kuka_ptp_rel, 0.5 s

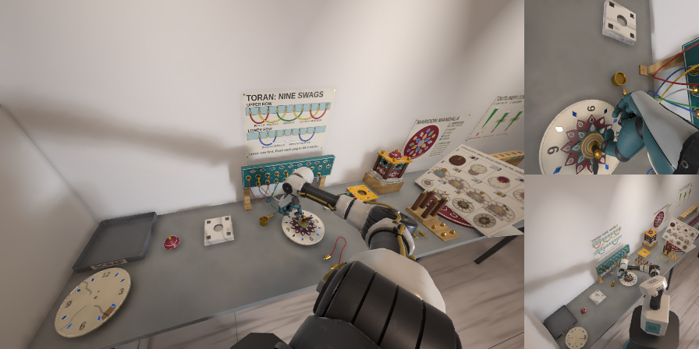R joints -5 66 92 68 -73 -26, 345 -560 92, -35 -24 -91, 82 39 -42, 13, tips 17 27 106, 17 67 108, 6 43 74, -10 40 66, -21 40 59. Torso joints 417. Base. Head -45 35. Camera 56 -69 717, 58 -58 -58, -71 -71 0

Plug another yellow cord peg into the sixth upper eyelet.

PTP_REL {A1 -5.37, A2 8.57, A3 -7.32, A4 21.70, A5 -10.01, A6 -28.48}
GRIP(12.9)
